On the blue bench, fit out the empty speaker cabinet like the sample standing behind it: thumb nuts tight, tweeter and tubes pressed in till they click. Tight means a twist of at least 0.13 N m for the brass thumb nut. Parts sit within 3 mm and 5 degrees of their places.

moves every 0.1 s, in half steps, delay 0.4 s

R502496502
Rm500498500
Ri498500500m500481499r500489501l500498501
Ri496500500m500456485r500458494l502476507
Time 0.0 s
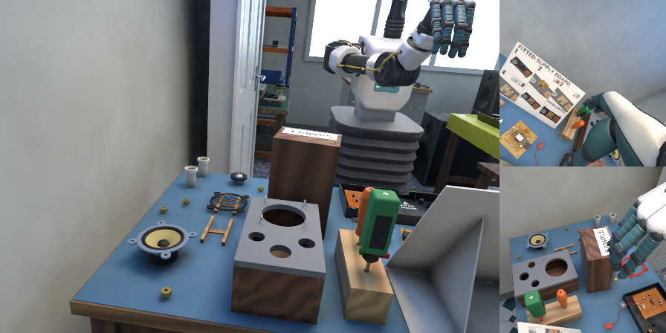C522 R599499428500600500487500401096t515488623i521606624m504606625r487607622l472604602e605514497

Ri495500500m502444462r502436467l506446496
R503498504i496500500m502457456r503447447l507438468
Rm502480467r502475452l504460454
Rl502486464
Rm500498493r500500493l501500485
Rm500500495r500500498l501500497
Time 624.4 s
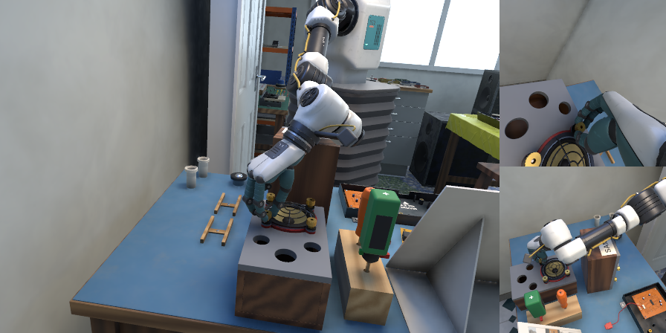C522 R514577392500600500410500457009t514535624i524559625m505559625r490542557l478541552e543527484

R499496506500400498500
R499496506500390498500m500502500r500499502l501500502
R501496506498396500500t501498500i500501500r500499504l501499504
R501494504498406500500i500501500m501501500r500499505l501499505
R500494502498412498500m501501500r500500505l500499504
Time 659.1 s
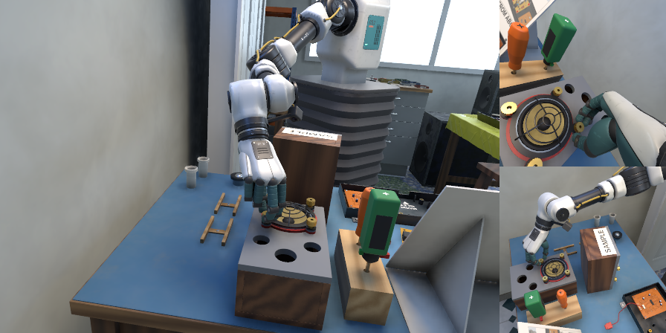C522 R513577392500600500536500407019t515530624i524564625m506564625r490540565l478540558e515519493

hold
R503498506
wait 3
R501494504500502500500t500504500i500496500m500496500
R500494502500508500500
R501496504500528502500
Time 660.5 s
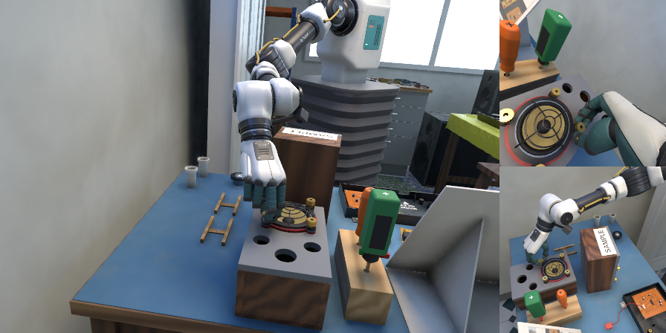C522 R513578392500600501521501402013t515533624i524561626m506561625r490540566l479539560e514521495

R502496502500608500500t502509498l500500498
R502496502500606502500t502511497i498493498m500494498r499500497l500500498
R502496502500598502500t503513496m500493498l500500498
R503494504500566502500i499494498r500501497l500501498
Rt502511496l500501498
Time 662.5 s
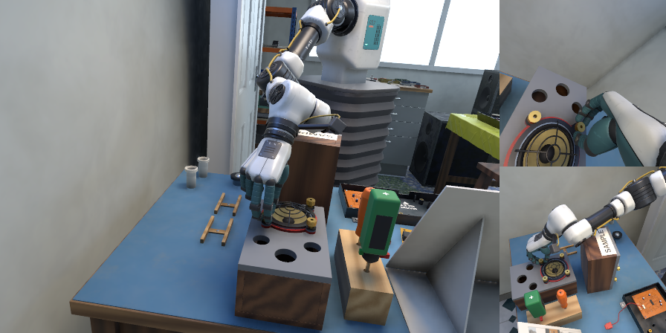C522 R514578392500600500463500407016t515533624i524564625m506564625r490540562l478539556e523529495

R500496502500440500500r500500501
R502494502500464500500
hold
hold
hold
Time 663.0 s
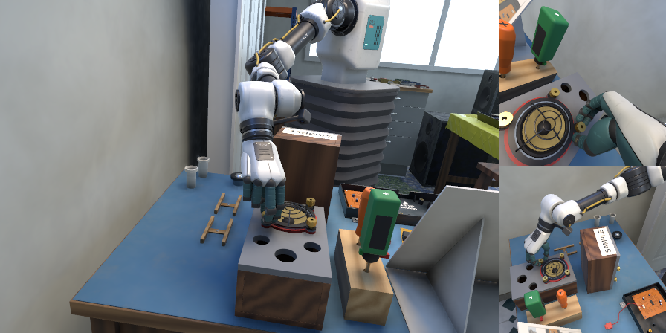C522 R513578392500600500527500404019t515530624i523564625m506564625r490540565l478539560e514521495

R501496506498502500500t500502500
R499496506498508500500t500506498i500497499m500498499r500501499l501500499
R499496506500528500500t500504500i500495500m500496500r499500500l501500500
R503494504500550500500t500505499i500498500m500498500
R505496503500564500500t501509498i499496499m500496499r500500498l500501498
R505496503500574500500t502515494i499494497m499494497r500500497l500500497
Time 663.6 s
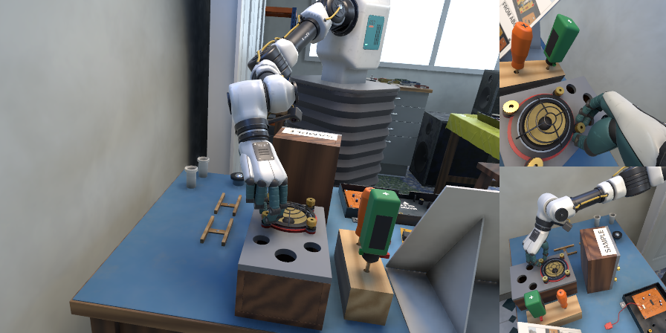C522 R513578392500600500537500407019t515530625i523564625m506564625r491540566l478539560e516519493

R503496504500582500500l501500497
R504496501500592500500t502514495i499493498m499492497r500500497l501500497
R504494501498602500500i499492498r500500497
R502494500498606502500m500494498l500500498
R502494500500606502500t503513496r500500497l500500498
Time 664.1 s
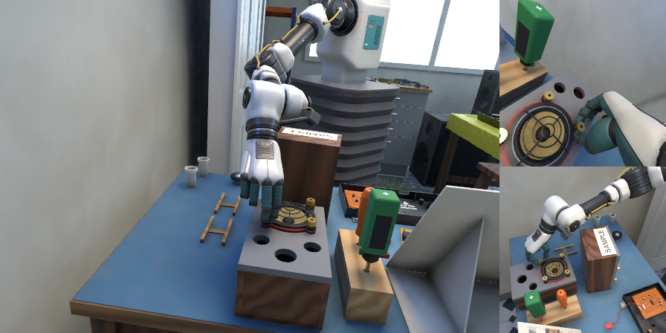C522 R513578392500600500499500400011t515536624i523561625m506562625r490540564l479539558e514523497

R502494500500598502500
R502494502500568502500t504514495i498494498r500501497l500501498
hold
R501494504500508500500
R499494504r500501499l500501499
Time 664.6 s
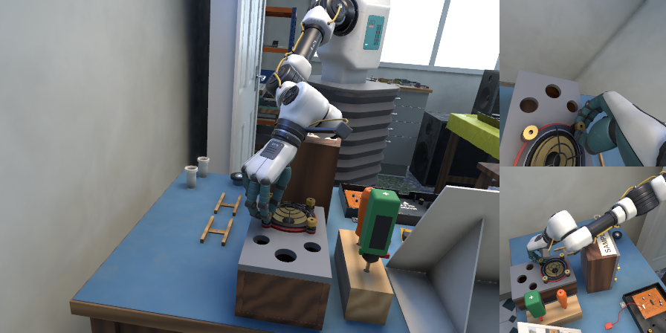C522 R514578392501600500427500432008t514536623i524560625m506559624r490540560l479539554e532531491

hold
Rt502508498i499496499m500497499
R501494504500496500500t500501500i500499500m500499500r500499500l500499501
R498494502500480500500t500498500i500502500m500502500
R499496504500446500500t500498500i500502500m500502500
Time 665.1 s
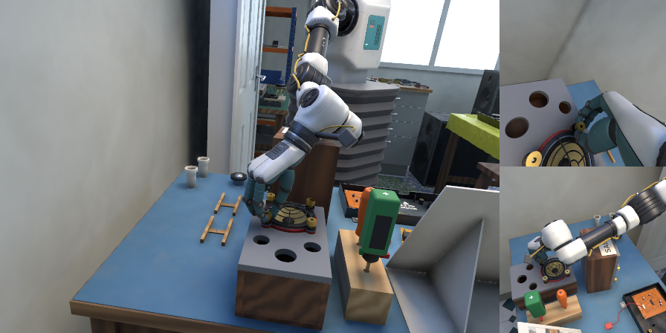C522 R514578392500600500410500457008t514536623i524560625m506559624r490541557l478540552e543528485

R499496504500414500500
R499496506500394500500i500501500m500501500
R499498506500390500500t500498500m500501500r500500504l501500503
R501498506500396498500t500497500i500501500r500500505l501499504
R501496504500406498500m501502500r500500505l501499505
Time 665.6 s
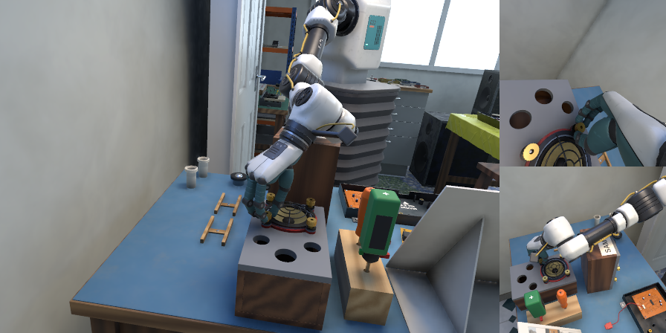C522 R514578392500600500421500439013t514534624i524562625m506561624r490540557l478540553e538529487

R500494502500416498500t501498501m501501501r500500505
R500494502500424500500r500500502
R500496502500430500500r500500502l500500501
R501496504500440500500
R501496504498464498500r499500501l500500501
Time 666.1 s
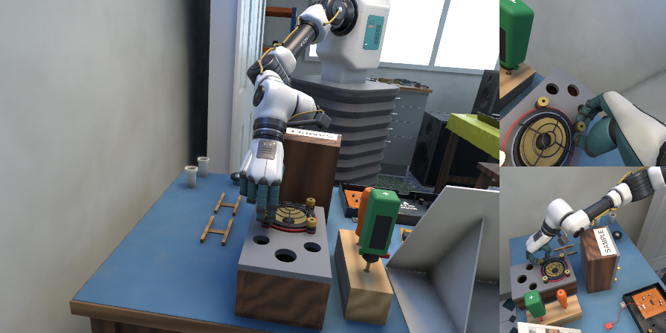C522 R513578392500600500492500400017t514531624i524563625m506563625r491540562l479539557e516525497

Rr499500501
R503496504500498500500t500499500
hold
Rm500501500
Rt500504500i500497500m500496500
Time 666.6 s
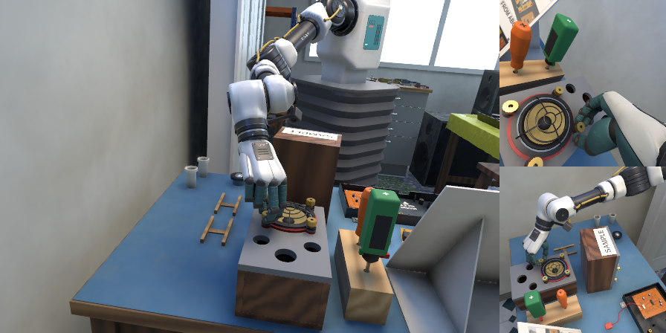C522 R513578392500600500537500407018t515530625i524563625m507563625r490540565l479539559e515519493

R503496506500502500500t500504499i500499500m500498499
R503496506500506500500t500503500i500499500m500497500
R501496506500524500500t500504499i500499500m500498499
R503496504500546500500t501509497i499496499m499495498r500501498l500501498
R503496506500562500500t501509497r500500497l501500497
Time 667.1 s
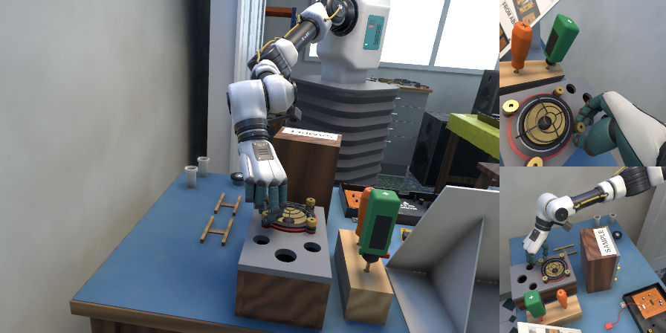C522 R513578392500600500537500407016t515531625i524562625m507562626r490540565l479539559e516519492

R505496505498570500500t501506498i499497499
R505494503498580500500t501507498r500500497l501501498
R504496501500588500500t501508498i499495499m500495498r500500497l501501498
R504494501500600500500t501509497i499494498m500494498l500500498
R502496502500608502500t502511496r500501497l500500498
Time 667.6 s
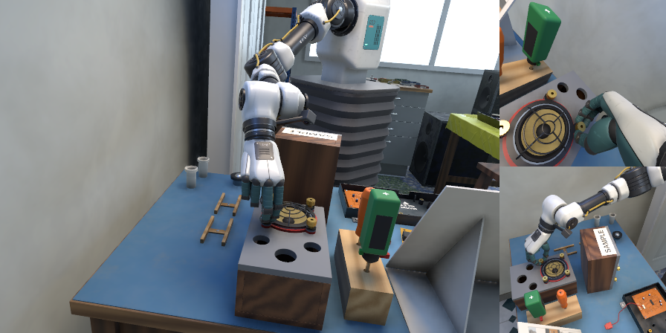C522 R513578392500600501507501400010t515536623i523561625m506561625r490540563l479539557e514522496

R502496502500606502500t502513495i499493497m500493497l500500498
R502494502500600500500t502513495i499494498r500501497l500501498
R502494502500574500500t502513496r500501498l500501498
Rr500501498l500501498
hold
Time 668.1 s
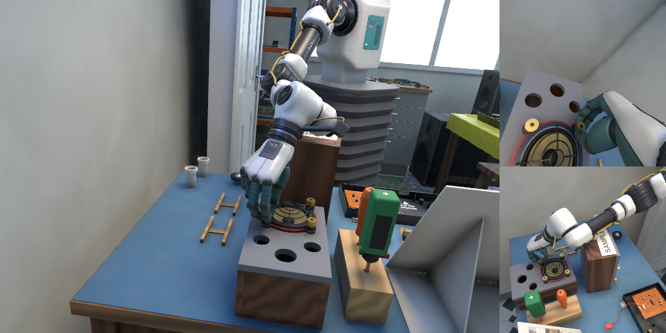C522 R514578392500600500435500424007t515537623i523559624m506558624r490540559l479540554e526530494

hold
Rt501509497i499496499m500496499
R501496504500492500500t500502500i500499500m500499500
R501496504500460500500t500498500i500501500m500502500
R499496504500424500500t500497500i500502500m500503500
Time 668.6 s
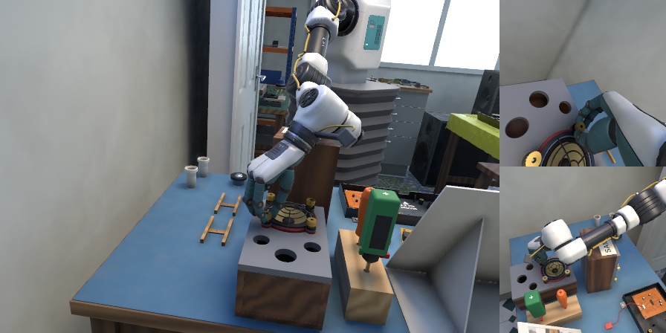C522 R514578392500600500410500456008t515536623i523560625m506559624r490542556l478541551e542528485

R499496504500400500500i500503500m500503500
R499496504500392500500t500497500i500501500r500499504l501499504
R501498504500394500500t500497500i500501500m501502500r500499505l501498505
R501498504500402500500r500500506l501498506
R503496504500412498500t500497501r500499505l500499504
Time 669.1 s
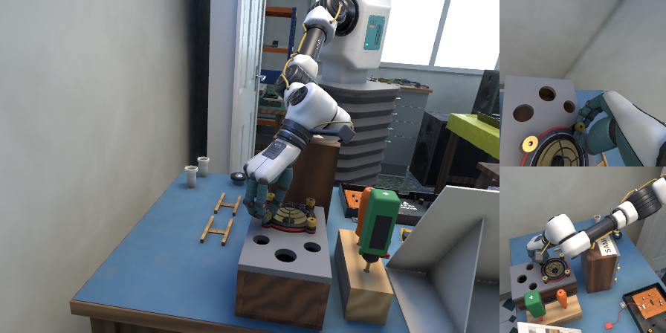C522 R513578392500600500428500431013t515534624i524562625m505561625r490542556l478541551e535530490

R500496502500420498500r500499504l500500503
R500494502500426498500r500500502
R500496502500434500500r500500502
R501494504498454500500
hold
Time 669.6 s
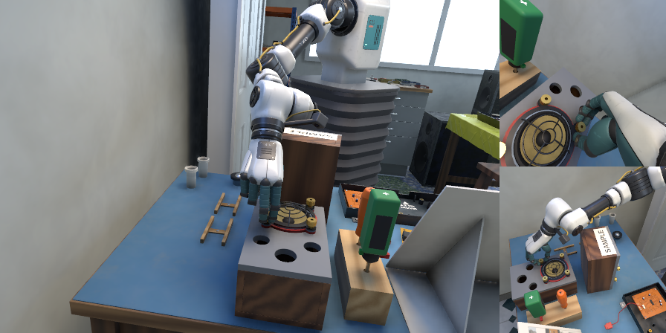C522 R513578392500600501500501400018t515530624i524563625m506564625r490540563l478539558e515524497

hold
Rl501500501
hold
R503496504t500502499i500501500
R502496502500502500500t501507498i500498499m500498499r500500499l500500499
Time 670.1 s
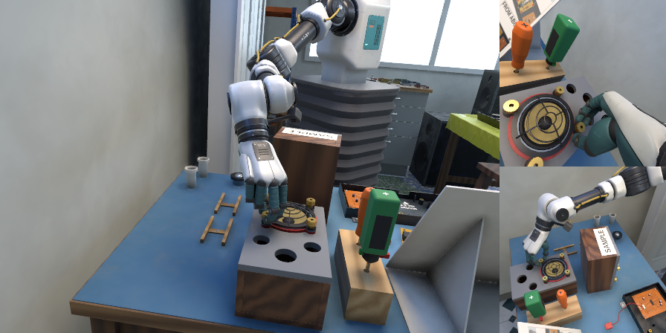C522 R513578392500600500537500407019t515530624i524563625m506564625r490540566l478539559e515519493

R502496502500514500500t500504500i500496500m500496500r499500500l499500500
R503496504500538500500i500497501l499500500
R503496506500558500500t500496501i500498501l500500501
R503496506500568500500t501503499i500500499m500500499l501500500
R503496504500578500500t501510497i499497498m499497498r501500497l501500497
R503496504500584500500t501516495i499494498m499493497
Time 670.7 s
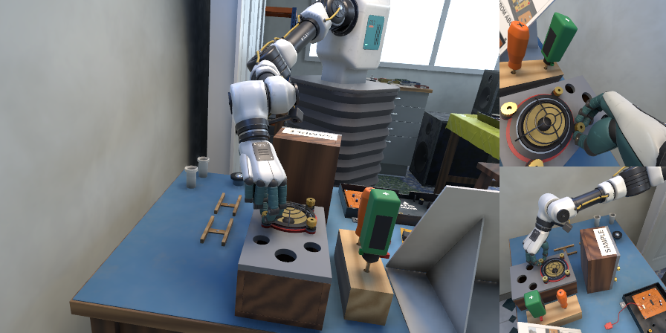C522 R513578392500600500531500405013t515533624i524561625m507561625r490540566l478539559e515519493

R504496501500594500500i499494498
R502496502500602502500t502513496i499493498m500493497r500500497l501501497
R502496500500608502500m500493498
R502496500498604502500r500500497
R502494502498588502500t502512496i499494498r500500497l500500498
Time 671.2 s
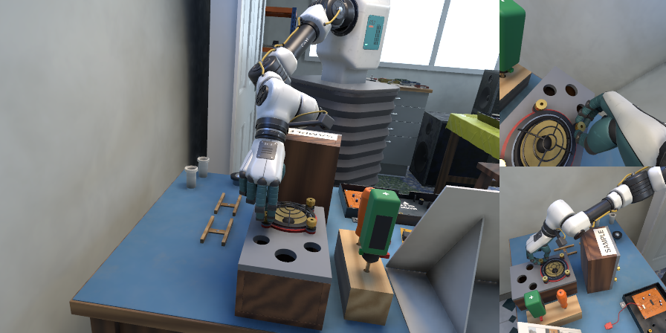C522 R513578392501600500472501404009t515536623i524560625m506561624r490540563l479539557e517526497

R502494502500552502500m500495498l500500498
Rr500501497l500500498
Rt502511497m500495498l500501498
Rt503510497i498495499
Rt503510497m500495498r499501499
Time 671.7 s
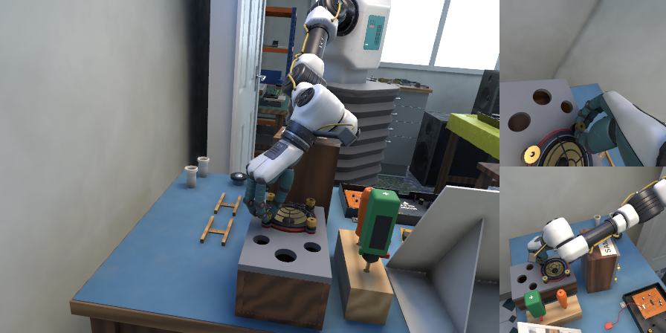C522 R514578392500600500411500454007t515537623i524559624m506559624r491540560l479540554e540529487

Rt503508497i499496499m500496498l500501499
Rt502507498i499497499m500497499r499501499
Rt502505498m500498499r500501499
Rr500502499
Rt502506498
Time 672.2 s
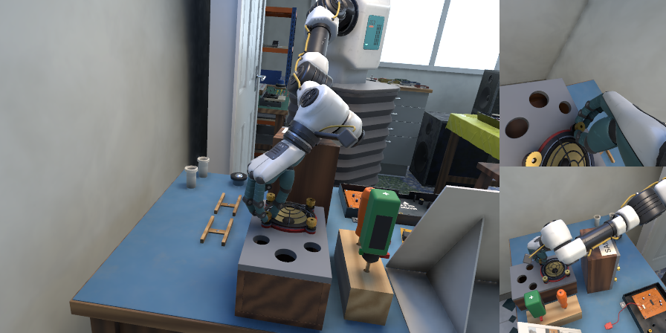C522 R514578392500600501410500457008t515536624i524560625m506559625r490541557l479541552e543527484

Rt502508498i499495499m500496499
Rt502512496i499494498m500495498
Rt502511497
Rt501504499i499498499m500498499
R500496502500494500500t500499500i500501500m500501500
R500496502500466500500t500497500i500503500m500503500
R501496504498432500500i500503500m500503500
R499496504498404500500t500497500r500499501l500500501
R499496506500392498500t500497500m501502500r500498505l501499504
R499498504502394500500i500501500r500499505l500499504
R501498504500402500500t500498501r500499505l501499504
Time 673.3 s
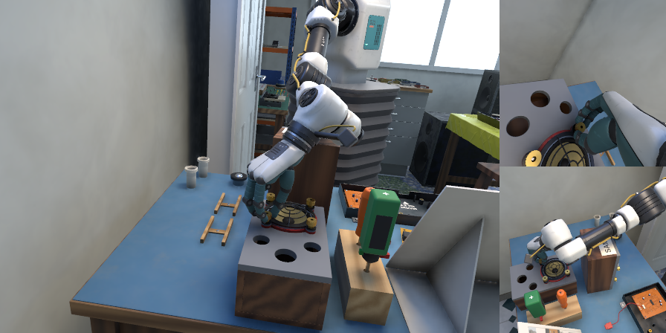C522 R514578391500600501413500451011t515535624i524560625m505560625r490543556l478542551e541528485

R500496502500410498500t500498501r500499505l500499504
R500496502500420498500t500498501r500499505l501499504
R498494502498426498500l501499503
R498496502498432500500l501499502
R498494502500450500500
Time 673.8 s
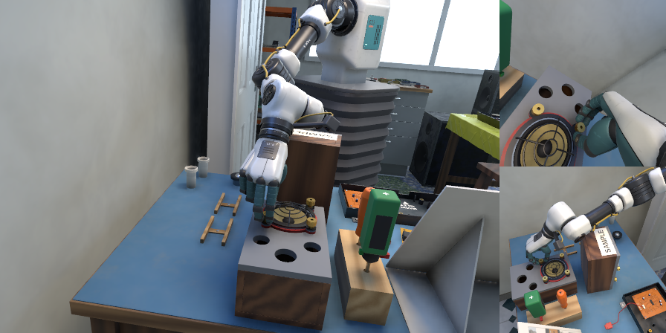C522 R513578392499600501476501403017t515532623i524563625m506564625r490542561l478541555e518527497

R503494504500474500500
hold
hold
hold
hold
